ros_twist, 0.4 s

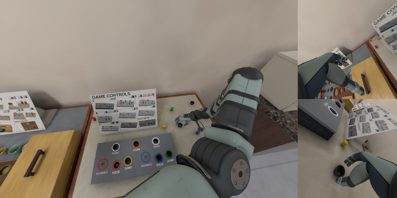R 300 -416 840, 0 0 -100, 76 65 0, 44, tips 12 11 105, 20 68 106, 6 67 105, -8 34 55. L 437 330 1196, 1 1 -100, -100 -1 -1, 81, tips 13 10 103, 18 -89 104, 3 -89 105, -11 -90 102. Base. Head -30 49. Camera 121 -39 1518, 57 -32 -76, -49 -87 0

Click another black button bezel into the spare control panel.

right_twist: {linear: {x: 0.002, y: 0.001, z: -0.034}, angular: {x: 0.00, y: 0.00, z: 0.00}}
right_gripper: {position: 0.028}
right_thumb: {thumb_x: 0.000, thumb_y: 0.015, thumb_z: 0.000}
right_index: {index_x: 0.000, index_y: -0.019, index_z: 0.000}
right_middle: {middle_x: 0.000, middle_y: -0.019, middle_z: 0.000}
right_ring: {ring_x: 0.000, ring_y: 0.000, ring_z: 0.000}
left_twist: {linear: {x: 0.000, y: 0.000, z: 0.000}, angular: {x: 0.00, y: 0.00, z: 0.00}}
left_gripper: {position: 0.081}
left_thumb: {thumb_x: 0.000, thumb_y: 0.000, thumb_z: 0.000}
left_index: {index_x: 0.000, index_y: 0.000, index_z: 0.000}
left_middle: {middle_x: 0.000, middle_y: 0.000, middle_z: 0.000}
left_ring: {ring_x: 0.000, ring_y: 0.000, ring_z: 0.000}
cmd_vel: {linear: {x: 0.000, y: 0.000}, angular: {z: 0.000}}
head: {pan: 0.00, tilt: 0.00}
